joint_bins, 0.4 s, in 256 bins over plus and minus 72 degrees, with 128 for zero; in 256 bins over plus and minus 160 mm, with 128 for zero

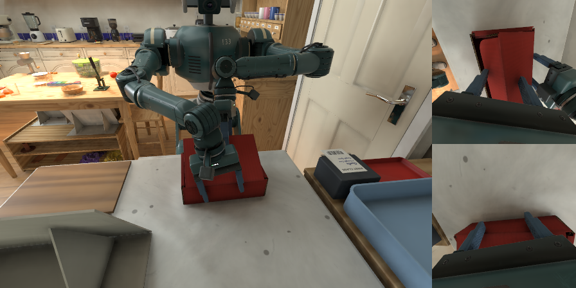R joints 82 7 -83 50 -93 78 39, 607 -17 56, 6 23 -97, 4 -97 -22, 85. L joints 93 19 -92 105 -111 88 159, 471 15 123, 40 2 -92, 87 -32 37, 65. Torso joints 381. Base. Camera 981 -83 448, -83 10 -54, 12 99 1

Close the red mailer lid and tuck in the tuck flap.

128 128 128 128 128 128 128 196 126 128 121 136 114 126 139 190 128 128 128 128
